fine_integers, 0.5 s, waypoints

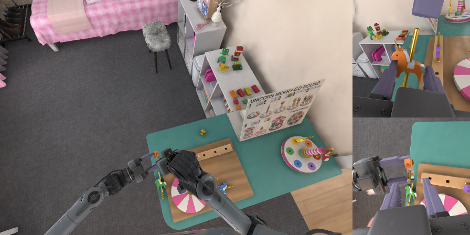R 276 41 239, 20 34 -92, 44 -87 -23, 40. L 291 82 150, 43 -88 -20, -88 -36 -32, 48. Base. Head -6 69. Camera 216 -5 861, 36 -4 -93, -10 -100 0
27579,4138,23850,-27517,-5932,-3908,4016,29067,8175,15021,15941,-13964,15979,4760,0,0,0,-985,12000

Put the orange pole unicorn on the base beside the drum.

28877,6747,16956,-27852,-6072,-4064,4016,29063,8177,15001,15941,-13965,15980,3772,1,-2,-1,-977,12000
